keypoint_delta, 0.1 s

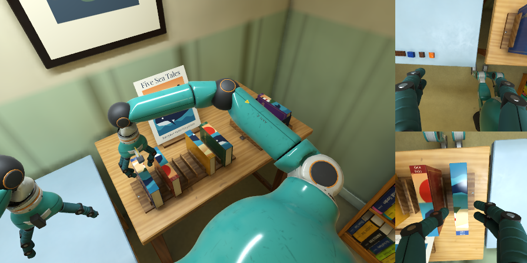R -229 623 467, 0 100 -1, -83 -1 -56, 46, tips 0 -32 146, 12 31 147, -12 31 146. L -360 543 223, 0 100 0, 83 0 56, 126, tips 0 75 145, 12 -74 147, -12 -74 147. Base. Camera 783, -4 70 71, 100 5 0

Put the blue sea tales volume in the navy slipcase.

R499526500493500496506500505t500507498i500494499m500494499 L500500500 B500500500
